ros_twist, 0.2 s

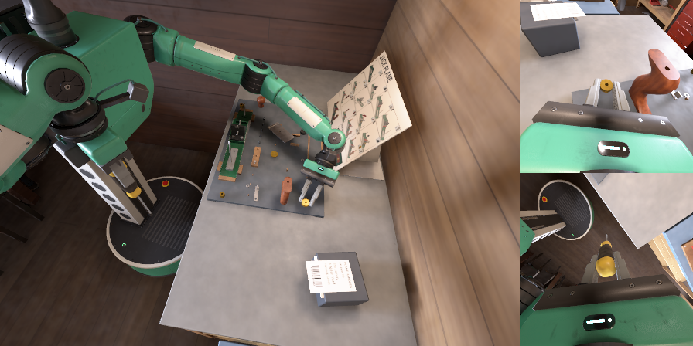R 376 -257 335, -1 1 -100, 94 -35 -1, 28. L 744 -15 51, -16 -85 -51, -98 21 -4, 24. Base. Camera 694 -435 716, -15 57 -81, 95 31 4

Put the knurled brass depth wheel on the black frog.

right_twist: {linear: {x: 0.000, y: 0.000, z: 0.000}, angular: {x: 0.00, y: 0.00, z: 0.00}}
right_gripper: {position: 0.000}
left_twist: {linear: {x: -0.005, y: -0.001, z: 0.199}, angular: {x: 0.06, y: -0.82, z: -0.61}}
left_gripper: {position: 0.000}
cmd_vel: {linear: {x: 0.000, y: 0.000}, angular: {z: 0.00}}
